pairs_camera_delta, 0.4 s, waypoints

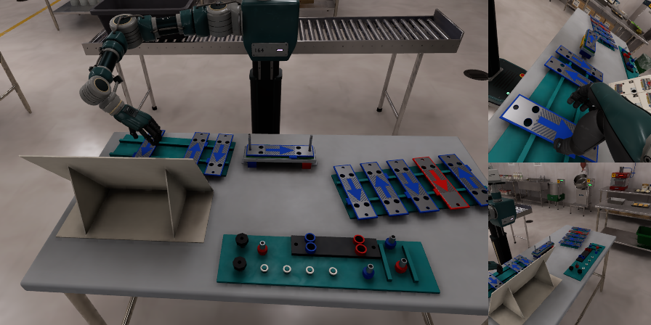R -338 -90 1153, 5 67 74, 98 9 -16, 67, tips 15 6 124, 21 88 125, 4 88 125, -13 88 122, -27 90 109. Base. Camera 751, -4 -75 -66

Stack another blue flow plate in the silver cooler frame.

position x=-7 y=+7 z=+8 rotation rx=+0.1 ry=-1.9 rz=-0.5 grip=-1 thumb thumb_x=+0 thumb_y=-1 thumb_z=+0 index index_x=+0 index_y=+0 index_z=+0 middle middle_x=+0 middle_y=+0 middle_z=+0 ring ring_x=+0 ring_y=+0 ring_z=+0 little little_x=+0 little_y=+0 little_z=+0
